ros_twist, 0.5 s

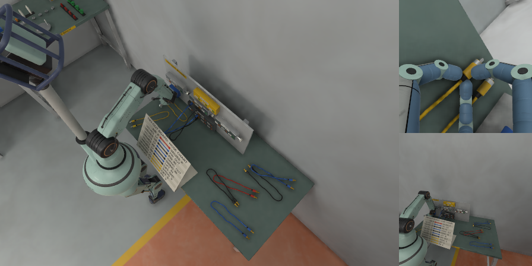R 491 216 767, 5 57 -82, 90 32 28, 14, tips 0 -14 133, 14 9 133, -12 8 133. Base. Camera 21 -705 2278, 28 32 -90, 72 -70 -2

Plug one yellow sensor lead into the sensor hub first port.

twist: {linear: {x: 0.000, y: 0.000, z: 0.000}, angular: {x: 0.00, y: 0.00, z: 0.00}}
gripper: {position: 0.000}
thumb: {thumb_x: 0.000, thumb_y: 0.008, thumb_z: -0.003}
index: {index_x: -0.003, index_y: -0.001, index_z: -0.004}
middle: {middle_x: 0.006, middle_y: -0.004, middle_z: -0.005}
cmd_vel: {linear: {x: 0.000, y: 0.000}, angular: {z: 0.000}}
